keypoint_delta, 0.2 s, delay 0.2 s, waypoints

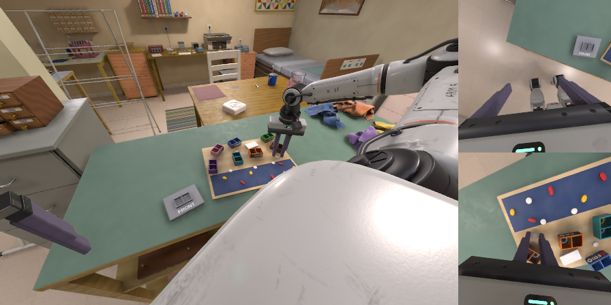R 214 459 484, 1 100 0, -98 0 18, 23. L -280 271 24, 0 100 0, 66 0 75, 128. Base. Head -48 43. Camera 496, 0 68 73, 100 0 0

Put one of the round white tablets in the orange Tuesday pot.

R501515500498500499498500499 L500500500 B500500500 E500500
